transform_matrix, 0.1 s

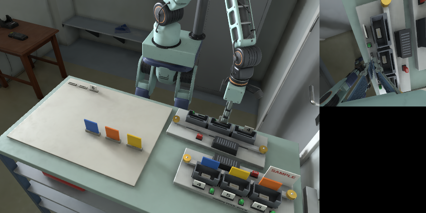R 367 361 943, 1 0 -100, 100 -7 1, 3. Base. Camera 1070 285 1616, -69 -20 -70, -32 95 5
matrix: 0.073 0.997 0.013 0.367 0.997 -0.073 0.003 0.361 0.004 0.013 -1.000 0.943; gripper: 0.003
base: 0.000 0.000 0.000

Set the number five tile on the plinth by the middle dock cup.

matrix: 0.090 0.996 0.001 0.367 0.996 -0.090 -0.002 0.363 -0.001 0.001 -1.000 0.940; gripper: 0.000
